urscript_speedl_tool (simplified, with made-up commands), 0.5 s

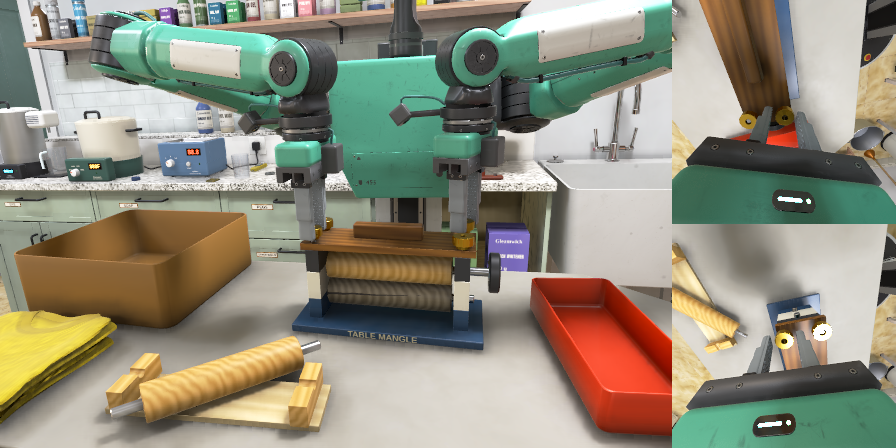R -42 183 610, 0 100 1, 30 -1 95, 36. L 168 183 606, 0 100 1, 59 -1 81, 35. Base. Camera 334, -1 29 96, 100 5 0

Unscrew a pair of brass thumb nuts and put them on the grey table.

right: speedl(in_tool([-0.001, 0.000, 0.000, -0.01, 0.00, 2.21]), a=5)
right: rq_move(172)
left: speedl(in_tool([0.001, 0.000, 0.000, 0.01, 0.00, 2.22]), a=5)
left: rq_move(173)
set_base([0.000, 0.000, 0.000])
